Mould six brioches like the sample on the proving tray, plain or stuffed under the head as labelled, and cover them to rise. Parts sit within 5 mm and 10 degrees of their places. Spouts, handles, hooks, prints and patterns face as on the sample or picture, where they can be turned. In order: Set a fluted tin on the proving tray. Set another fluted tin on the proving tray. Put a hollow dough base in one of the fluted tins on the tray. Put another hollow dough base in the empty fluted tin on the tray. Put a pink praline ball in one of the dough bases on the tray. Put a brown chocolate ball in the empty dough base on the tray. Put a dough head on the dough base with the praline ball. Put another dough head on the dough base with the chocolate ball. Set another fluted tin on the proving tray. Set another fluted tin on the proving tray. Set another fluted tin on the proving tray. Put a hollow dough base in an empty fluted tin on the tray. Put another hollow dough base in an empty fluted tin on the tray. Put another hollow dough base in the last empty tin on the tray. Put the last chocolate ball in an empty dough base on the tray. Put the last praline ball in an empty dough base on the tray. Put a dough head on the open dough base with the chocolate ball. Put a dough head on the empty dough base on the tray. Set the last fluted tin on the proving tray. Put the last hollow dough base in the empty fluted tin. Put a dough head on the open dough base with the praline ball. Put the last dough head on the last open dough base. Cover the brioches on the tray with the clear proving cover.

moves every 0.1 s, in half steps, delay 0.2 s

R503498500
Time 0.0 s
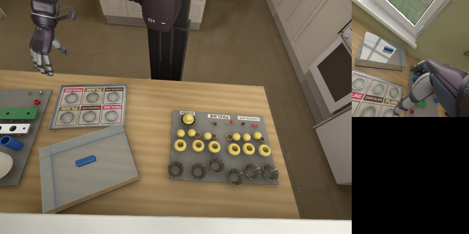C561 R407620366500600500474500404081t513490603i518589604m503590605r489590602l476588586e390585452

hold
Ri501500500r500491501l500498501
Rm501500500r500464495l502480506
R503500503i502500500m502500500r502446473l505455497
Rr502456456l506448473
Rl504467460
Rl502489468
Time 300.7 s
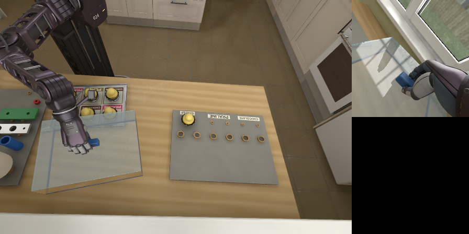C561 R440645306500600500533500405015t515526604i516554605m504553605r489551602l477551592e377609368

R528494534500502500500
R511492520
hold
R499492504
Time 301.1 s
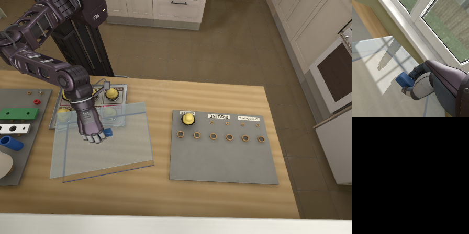C561 R447646312500600500531500405015t514526604i518553605m504553605r489551603l477551592e379608368

Rt498525490i499486495m500494498r501495498l500499500
B500501500
B496506497
B490515493
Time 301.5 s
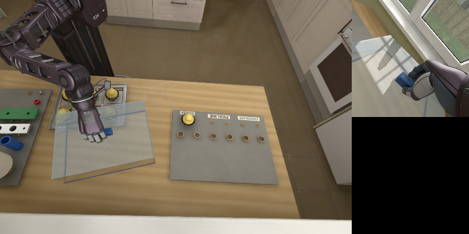C561 R447646312500600500531500405015t513525604i518553605m503553605r489552603l477551592e380608368

B483525488
B477535483
Rl501498499 B472544480
B468550477
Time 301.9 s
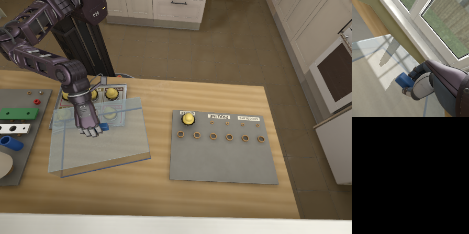C561 R439646322500600500528500404015t513525604i518553605m503553605r489552603l477551592e373608380

B466553475
B466553475
Rt498524490i499487495r501496498l501500500 B467552476
B469549477
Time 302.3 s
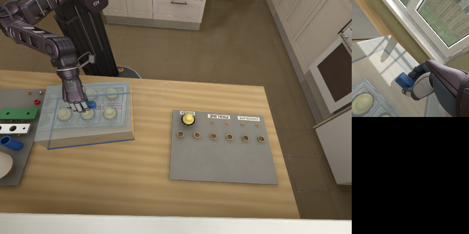C561 R423645346500600500521500402015t513525604i518553605m503553605r490551602l477550591e362608407

B473543479
B477536483
B483526488
B489517492
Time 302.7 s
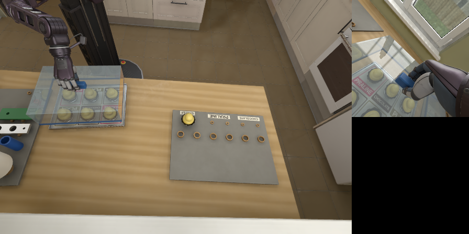C561 R411645366500600500515500401015t513525604i518553605m503553605r490552602l478551592e354608431

hold
hold
R503498500 B500500500
R506508500
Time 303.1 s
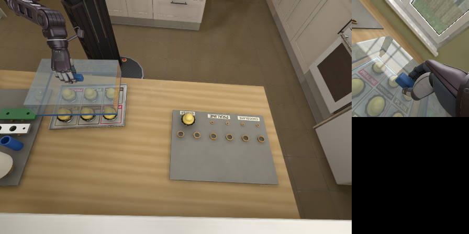C561 R409646370500600500514500401015t513525604i517553605m503553605r490552602l478551592e353608437

R510520504t498525490r500497499l499500500
R508536503
R504546499
R500540500500498500500
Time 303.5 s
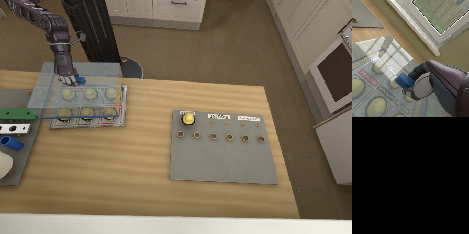C561 R410651370500600500514500401015t513525604i517553605m503553605r490552602l477552592e354609437

R499528504r500496498l501498500
R498512507
hold
hold
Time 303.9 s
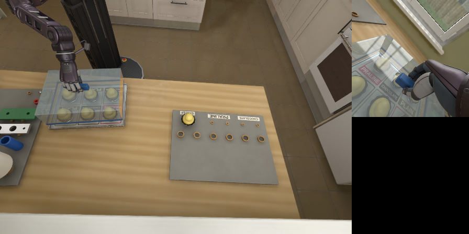C561 R410659370500600500515500401015t512525604i517553605m503553605r489552602l477552592e354611437

hold
hold
hold
R497488506
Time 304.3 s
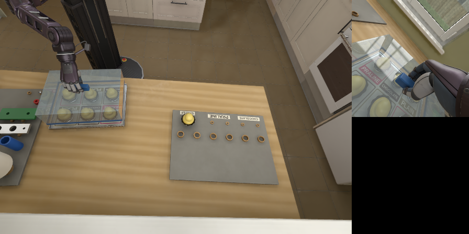C561 R410659370500600500514500401015t512525604i517553605m503553605r489552602l477551592e354611437

hold
hold
hold
R501504504500502500500
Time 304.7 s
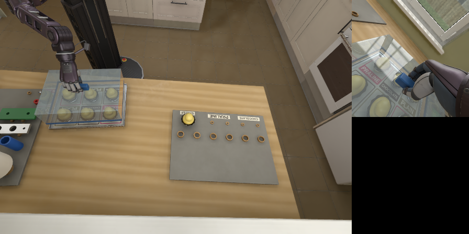C561 R410658370500600500514500401015t512525604i517553605m503553605r489552602l477551592e354611437

R500516506t499524490i500488496r501497499l500498499
R500520506500502500500
R500516506
hold
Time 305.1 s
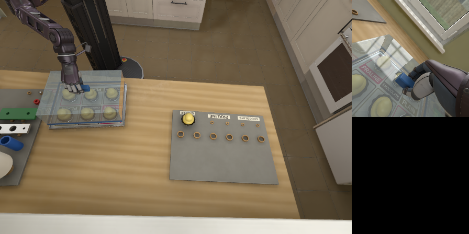C561 R410662370500600501513501401015t512525604i518553605m503553605r490552602l477551592e354612437

hold
hold
R499502504
R497514503
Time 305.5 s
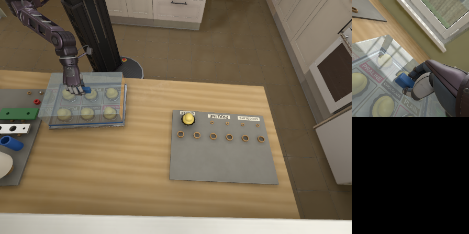C561 R410663370500600501513501401015t512525604i518553605m503553605r490552602l477551591e354612436

R497520503
R499514501
R500504503r500498499l502498500
hold
